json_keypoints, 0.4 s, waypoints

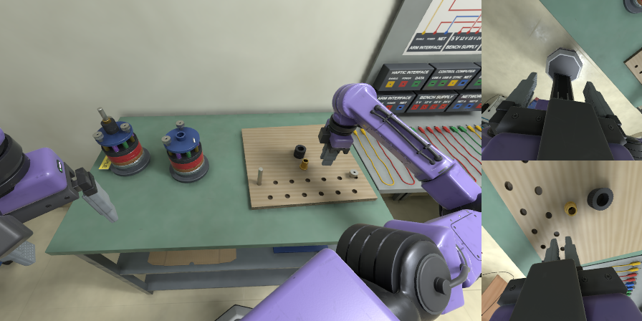R 324 -514 101, 0 0 -100, 79 -61 0, 16. L 349 84 307, 0 0 -100, 0 -100 0, 94. Base. Head -34 49. Camera 114 -45 591, 55 -37 -75, -57 -83 0
{"right": {"points": [323.9, -514.0, 221.1, 310.0, -503.3, 101.1, 338.0, -525.1, 101.1]}, "left": {"points": [348.5, 84.1, 426.8, 348.6, 27.2, 306.7, 348.5, 141.2, 306.8]}, "base": [0.0, 0.0, 0.000], "head": [-0.600, 0.848]}

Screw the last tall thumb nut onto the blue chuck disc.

{"right": {"points": [316.5, -521.3, 221.1, 295.1, -506.8, 101.1, 338.3, -535.8, 101.1]}, "left": {"points": [348.8, 84.5, 426.6, 348.9, 27.5, 306.6, 348.8, 141.5, 306.6]}, "base": [0.3, 0.1, 0.000]}
